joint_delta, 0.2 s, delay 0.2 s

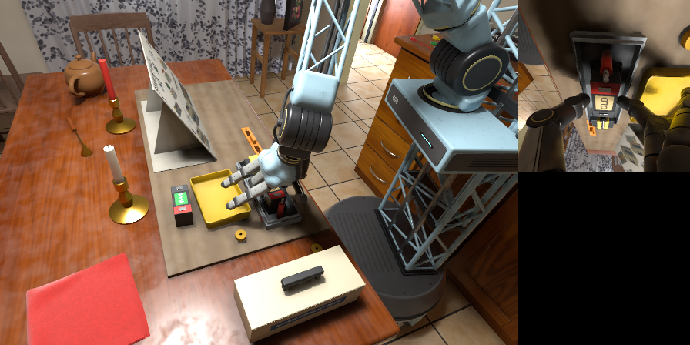R joints -1 42 35 120 -60 53 64, 565 180 73, 8 -37 -93, 96 28 -3, 46, tips 0 -36 176, 30 125 157, 0 33 178, -30 121 160. Torso joints 470. Camera 681 741 648, -10 -72 -68, -100 7 7

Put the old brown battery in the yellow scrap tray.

R505503506502493501506476t500520494i500494505m500468489r500499501
